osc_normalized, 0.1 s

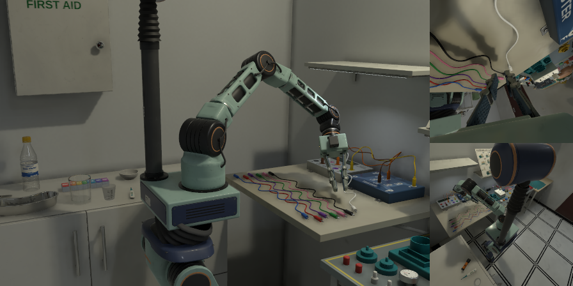R 524 -31 65, -27 -62 -73, 83 -53 14, 20. Base. Camera -482 -1178 555, 41 88 -23, 91 -42 0

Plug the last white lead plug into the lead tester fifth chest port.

[0.037, -0.045, -0.034, -0.064, 0.108, 0.039, 0.70, 0.000, 0.000, 0.000]
